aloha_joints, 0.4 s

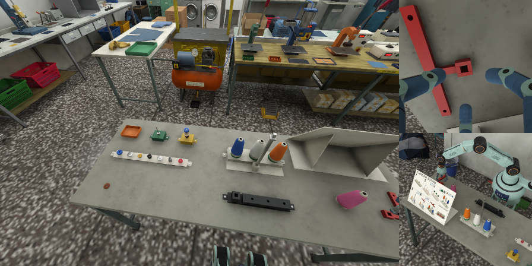R joints 58 45 74 10 56 -105, 310 -518 877, 1 0 -100, 74 67 0, 56, tips 0 -36 147, 31 18 146, -31 18 147. Torso joints 239. Base. Camera 52 222 1483, 65 10 -76, 15 -99 0
[1.004, 0.789, 1.289, 0.175, 0.976, -1.835, 0.39, 0.000, -0.036, 0.147, 0.031, 0.018, 0.146, -0.031, 0.018, 0.147, 0.239, 0.000, 0.000, 0.000]

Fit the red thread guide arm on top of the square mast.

[1.001, 0.792, 1.299, 0.174, 0.957, -1.835, 0.40, 0.000, -0.036, 0.146, 0.031, 0.018, 0.146, -0.032, 0.018, 0.146, 0.239, 0.000, 0.000, 0.000]
